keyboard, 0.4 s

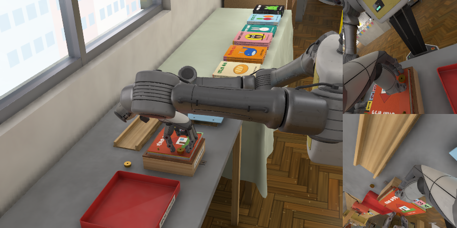R -52 747 1299, -33 4 -94, 2 100 4, 0, tips 18 46 133, 18 58 135, 7 49 68, -11 47 60. L -9 728 1121, 0 100 1, -100 0 -4, 32, tips 15 -27 134, 26 -75 135, 7 -75 135, -11 -43 71. Base. Camera 816, -3 47 88, 100 5 0

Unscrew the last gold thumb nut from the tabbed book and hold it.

L> w1 e51
